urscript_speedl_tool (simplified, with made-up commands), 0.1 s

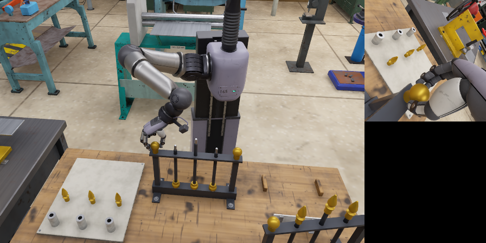R -95 679 736, 1 100 1, -99 1 -12, 25, tips 12 18 104, 20 54 106, 5 56 105, -8 36 48. Base. Camera 906, 0 61 79, 100 0 0

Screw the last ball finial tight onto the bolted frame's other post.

speedl(in_tool([-0.009, 0.004, -0.005, 0.00, -0.04, 2.05]), a=5)
rq_move(224)
set_thumb([0.000, 0.000, 0.000])
set_index([0.000, 0.000, 0.000])
set_middle([0.000, 0.000, 0.000])
set_ring([0.000, 0.000, 0.000])
set_base([0.000, 0.000, 0.00])
